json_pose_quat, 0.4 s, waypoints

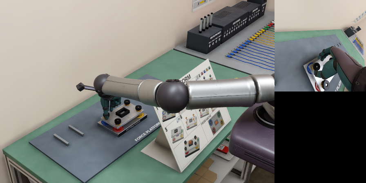R 700 124 71, 0 1 -100, 51 -86 0, 42, tips 14 15 125, 24 72 125, 7 72 125, -10 40 66, -22 39 59. Base. Camera -165 1018 951, 53 -67 -53, -78 -62 1
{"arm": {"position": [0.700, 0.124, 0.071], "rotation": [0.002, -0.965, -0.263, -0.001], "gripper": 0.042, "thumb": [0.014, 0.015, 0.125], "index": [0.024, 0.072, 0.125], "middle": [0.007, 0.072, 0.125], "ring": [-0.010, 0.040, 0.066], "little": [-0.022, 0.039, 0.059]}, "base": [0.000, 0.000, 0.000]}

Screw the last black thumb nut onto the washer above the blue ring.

{"arm": {"position": [0.708, 0.128, 0.071], "rotation": [0.000, -0.964, -0.265, 0.000], "gripper": 0.028, "thumb": [0.018, 0.025, 0.124], "middle": [0.007, 0.073, 0.125], "little": [-0.021, 0.039, 0.058]}}
